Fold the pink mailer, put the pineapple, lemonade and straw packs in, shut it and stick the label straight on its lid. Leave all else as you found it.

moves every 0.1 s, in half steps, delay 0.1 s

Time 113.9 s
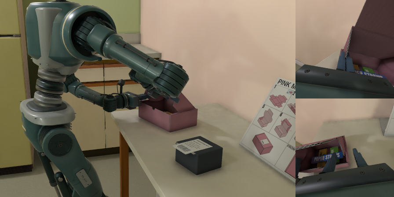C517 R533600585565561545559497419054e521558491 L506611639580498559559498420002e404599653

R545488461469480503500
R542486464470478504500
R540484469472476504500
R529478481473476503500
R519474493473474503500
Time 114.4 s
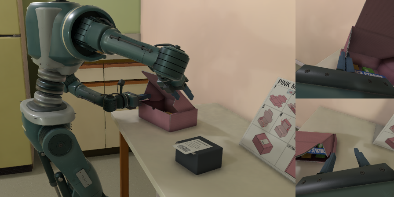C517 R544596575554575539574479436058e519544481 L506611639580498559559498420002e404599653

R511470502473472503500
R512470504473472503500
R512470504473472503500
R512468504473472503500e518476526
R510468505474474505500e518476527
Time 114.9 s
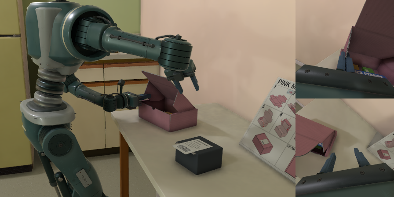C517 R547587575542585532588470464058e522538483 L506611639580498559559498420002e404599653

R508468506476474504500e517480530
R503470509476472504500e518482527
R496470514478470504500
R488470521480468505500
R483472525481468507500
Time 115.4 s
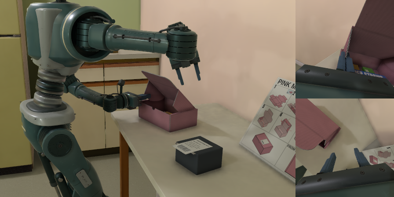C517 R548578578531593522595470495058e527532491 L506611639580498559559498420002e404600653

R480474526481468507500
R478474527483468506500
R475478530483468506500
R469484539484470508500
R459496557484468508500
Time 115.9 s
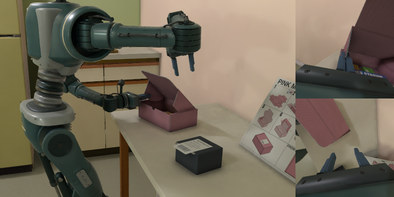C517 R541572586519597514593478529058e532528503 L506611639580498559559498420002e404600653

R447510572486468509500
R444524575488470508500
R452536568490474508500e504508582
R469552545493482505500e499516556
R488562519e498528520
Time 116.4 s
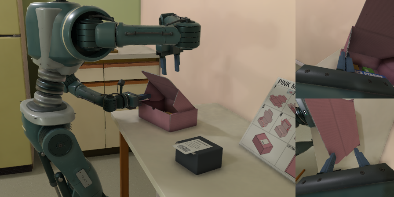C517 R529577604508600505583490555058e535528526 L506611639580498559559498419002e404600653

R498568505e499532503
R503566503e498532501
R508564506502500499500e498526501
R513560508e497528499
R514554510e497526503
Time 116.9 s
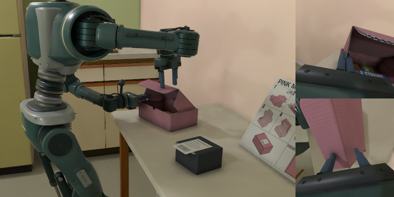C517 R528593606507600505582491557058e535535529 L506612639580498560560499420002e404599653

R514548510
R511532507
hold
hold
hold
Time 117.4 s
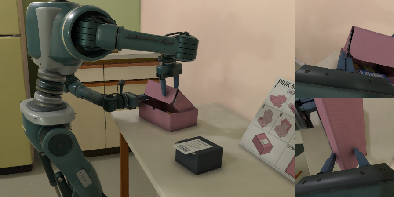C517 R530600607507600505582491557058e534539531 L506612639580499560560499420002e404599653

L488502491496502501512
L474502480
L453500468496502501500
L439496471497504503500
L438488499493512511500e443480542
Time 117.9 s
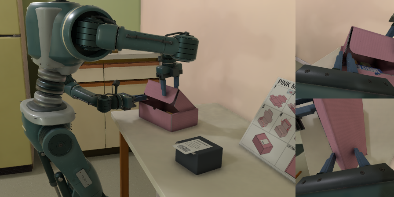C517 R530600607508600505582491557058e534540530 L498612634581501559559498419014e400600651

R502502499502500499490 L445480530490520520486e438458577
R503506501506500494490 L459472540489524523500e442444587
R500512500510500486490 L473464531490524525500e457442577
R499518496515502478500 L493456517490522525500e484450563
R496522495518502474497 L513452506490520525500e511460549
